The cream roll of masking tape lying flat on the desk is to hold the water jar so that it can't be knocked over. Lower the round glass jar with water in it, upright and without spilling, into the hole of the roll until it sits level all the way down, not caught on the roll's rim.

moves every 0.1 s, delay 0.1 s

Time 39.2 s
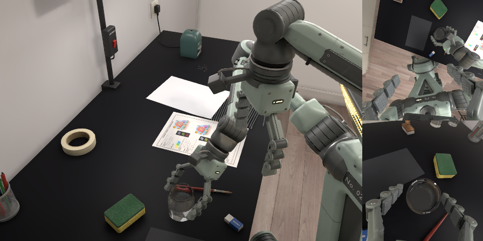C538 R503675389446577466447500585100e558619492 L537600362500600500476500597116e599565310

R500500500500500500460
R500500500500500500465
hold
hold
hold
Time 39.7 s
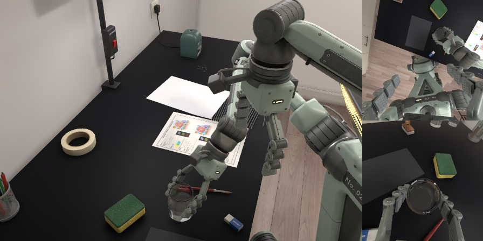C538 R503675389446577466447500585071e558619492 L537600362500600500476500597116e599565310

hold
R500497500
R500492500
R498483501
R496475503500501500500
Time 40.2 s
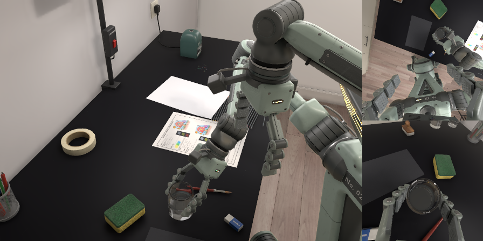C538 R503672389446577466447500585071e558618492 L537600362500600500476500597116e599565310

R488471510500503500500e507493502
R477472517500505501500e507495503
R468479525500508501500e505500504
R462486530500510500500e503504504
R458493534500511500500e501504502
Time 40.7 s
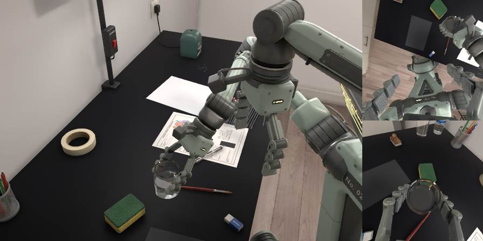C538 R491659398443577471456500590071e561616493 L537600362500600500476500597116e599565310

R457497534500511501500e499502500
R457498534500512501500
R457499534500513501500
R457499534500513501500
R457499534501514501500
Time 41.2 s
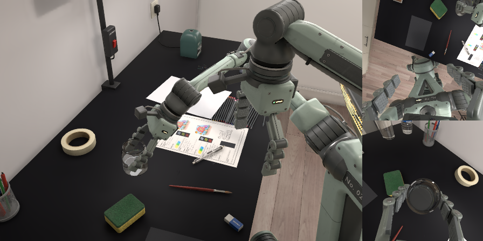C538 R467658418438577485477501597071e559618493 L537600362500600500476500597116e599565310

R457499534501514501500e486501490
R457499533500513501500e485500488
R457499534500513501500
R457498533500513501500
R457499533500512501500
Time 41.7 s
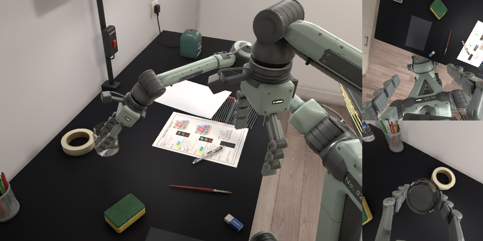C538 R443658437436577501502500600071e552617487 L537600362500600500476500597116e599565310

R457500533501511501500
R459502532501510501500
R461504529500509501500
R468507524500506501500
R477510517501503501500
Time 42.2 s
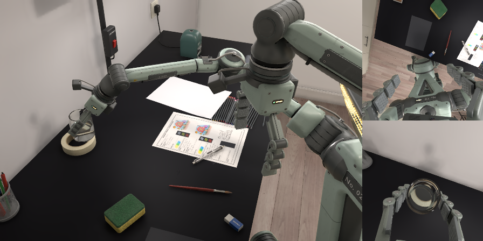C538 R421660455438577513521501598071e540618475 L537600362500600500476500597116e599565310

R485509510501502501500
R492508504
R497505501500500501500
R499504500
hold
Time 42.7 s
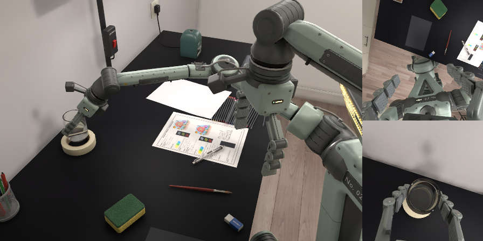C538 R415665460437577515523500597071e536621470 L537600362500600500476500597116e599565310

hold
hold
hold
hold
R500500500
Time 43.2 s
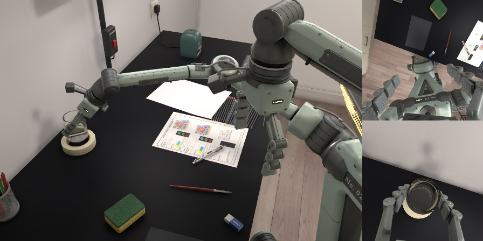C538 R415665459437577515523500597071e536622470 L537600362500600500476500597116e599565310

R500502500
R500504500
R500505500
R500504500
R500504500
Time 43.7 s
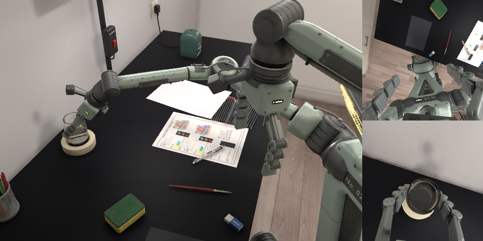C538 R414668459438577515523500597071e536622471 L537600362500600500476500597116e599565310

R500504500
R500504500
R500504500
R501505500
R501505500
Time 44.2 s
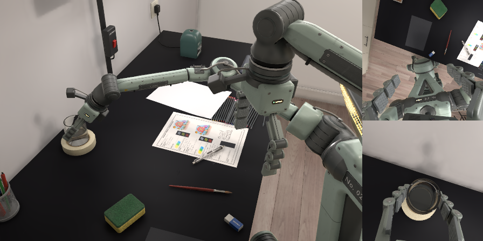C538 R414670460437577515523500597071e535623471 L537600362500600500476500597116e599565310

R500504500e500498499
R500503499
R501503499
R501504500
R500505500
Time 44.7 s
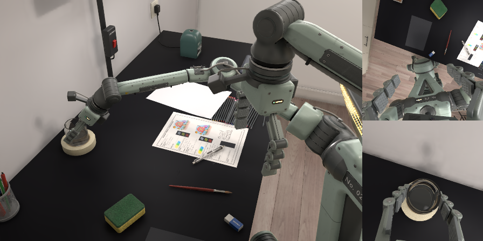C538 R414673460437577515523500597071e535623471 L537600362500600500476500597116e599565310

R500503499
R500501500
R501500500
hold
hold
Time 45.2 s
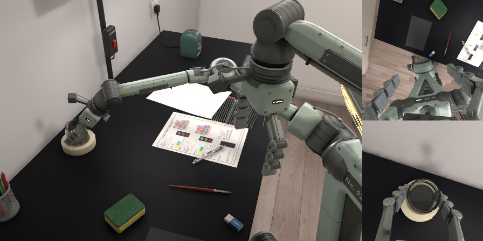C538 R415675459437577515523500597071e535624471 L537600362500600500476500597116e599565310

R500500500500500500526
R500501500
hold
hold
hold
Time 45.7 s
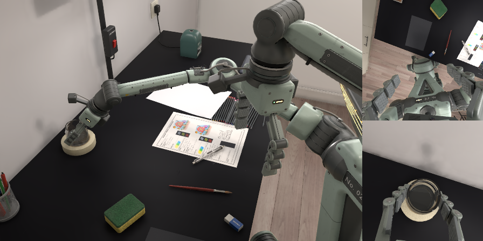C538 R415675459438577515523500597072e535624471 L537600362500600500476500597116e599565310

hold
hold
hold
hold
R501498500
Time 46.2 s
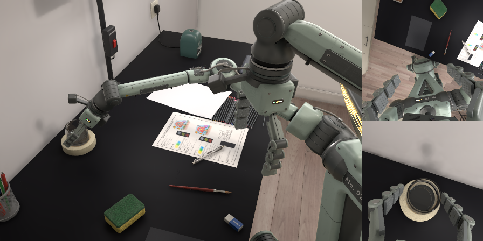C538 R415675459437577515523500597097e535624471 L537600362500600500476500597116e599565310

R503495499
R506489499
R510482498
R514475497
R518468496
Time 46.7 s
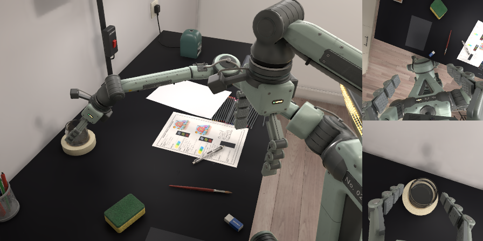C538 R418669459437577515523500597097e537622473 L537600362500600500476500597116e599565310

R520464495
R520464495
R518468496
R514474497
R510482498
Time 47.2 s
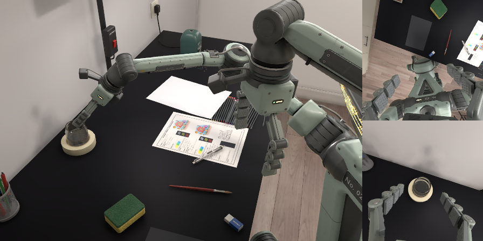C538 R428650456437576515523500597097e545615479 L537600362500600500476500597116e598565310

R506489499e504493500
R503494499
hold
hold
hold
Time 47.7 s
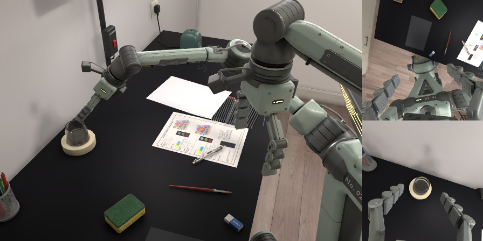C538 R431646456437577515523500597097e547613479 L537600362500600500476500597116e599565310

hold
hold
hold
hold
hold
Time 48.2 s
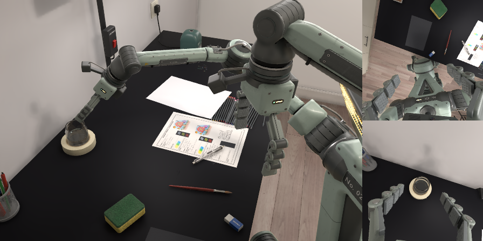C538 R431646456437577515523500597097e547613479 L537600362500600500476500597116e599565310

hold
hold
hold
hold
hold
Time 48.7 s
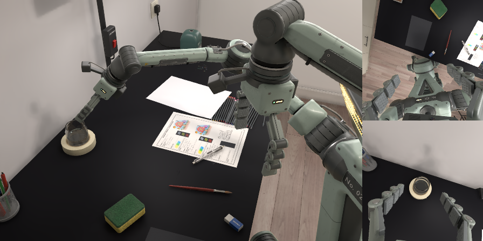C538 R431646456437577515523500597097e547613479 L537600362500600500476500597116e599565310

hold
hold
hold
hold
hold
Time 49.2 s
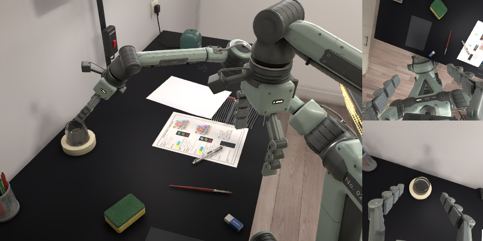C538 R431646456437577515523500597097e547613479 L537600362500600500476500597116e599565310

done
